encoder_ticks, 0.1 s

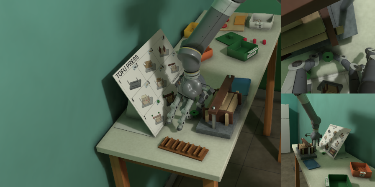R joints 4 45 12 103 -25 40 -68, 604 46 25, 0 0 -100, 28 96 0, 30, tips 0 -29 175, 30 116 164, 0 24 178, -30 115 165. Torso joints 852. Base. Camera -20 1197 1015, 51 -66 -55, -83 -54 -12
2098,2556,2181,3215,1764,2502,1277,30,0,-29,175,30,116,164,0,24,178,-30,115,165,852,0,0,2048

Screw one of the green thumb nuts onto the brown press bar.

2098,2556,2181,3216,1764,2502,1276,15,0,-18,172,30,108,169,0,7,172,-30,107,170,852,0,0,2048
